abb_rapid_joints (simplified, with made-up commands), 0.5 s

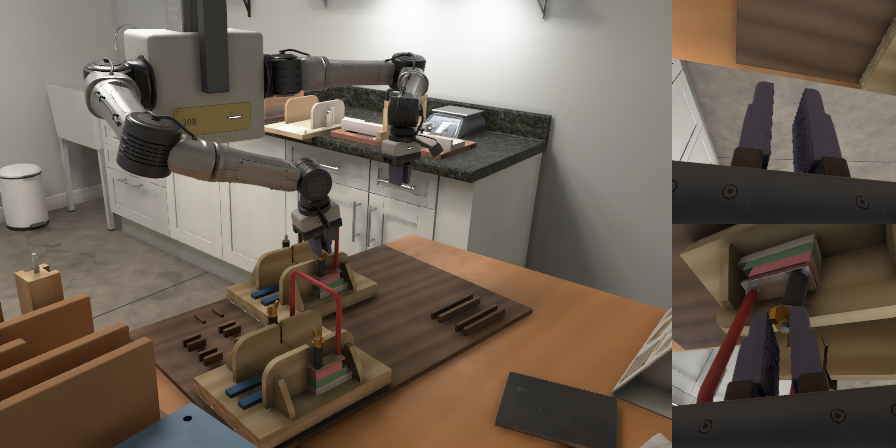R joints 83 12 -105 92 -90 62 85, 473 61 166, -8 23 -97, -12 -97 -22, 12. L joints 95 79 -106 127 84 -81 -126, 378 374 251, 0 0 -100, 9 -100 0, 18. Torso joints 532. Base. Camera 1475 -659 698, -74 56 -36, 60 80 3
T_ROB_R: MoveAbsJ [83.0,12.0,-104.8,91.6,-90.3,61.5,85.2], v10, fine, tool0;
T_ROB_R: g_MoveTo 12.1;
T_ROB_L: MoveAbsJ [94.8,78.5,-105.9,127.2,83.8,-80.8,-125.8], v10, fine, tool0;
T_ROB_L: g_MoveTo 17.8;
Set_torso [532.1];
Set_base [0.0,0.0,0.0];

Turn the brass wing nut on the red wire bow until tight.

T_ROB_R: MoveAbsJ [84.5,12.2,-104.6,92.4,-89.2,62.1,50.9], v30, fine, tool0;
T_ROB_R: g_MoveTo 11.9;
T_ROB_L: MoveAbsJ [94.8,78.5,-106.0,127.2,83.7,-80.7,-125.8], v10, fine, tool0;
Set_base [0.1,0.0,0.0];
